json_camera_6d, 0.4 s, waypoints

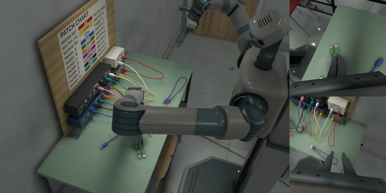R 189 -305 1524, -39 66 64, 9 -66 74, 34. L -33 237 1283, 4 94 35, -99 9 -14, 4. Base. Camera 1054, 2 -74 -67
{"right": {"position": [0.189, -0.305, 1.524], "rotation": [-0.915, -0.349, -0.201, 0.090, -0.664, 0.742], "gripper": 0.034}, "left": {"position": [-0.033, 0.237, 1.283], "rotation": [0.161, 0.338, -0.927, -0.986, 0.094, -0.137], "gripper": 0.004}, "base": [0.000, 0.000, 0.000]}

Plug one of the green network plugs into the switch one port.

{"right": {"position": [0.189, -0.305, 1.524], "rotation": [-0.915, -0.348, -0.201, 0.090, -0.664, 0.742], "gripper": 0.034}, "left": {"position": [-0.047, 0.236, 1.279], "rotation": [0.110, 0.340, -0.934, -0.994, 0.058, -0.096], "gripper": 0.000}, "base": [0.000, 0.000, 0.000]}
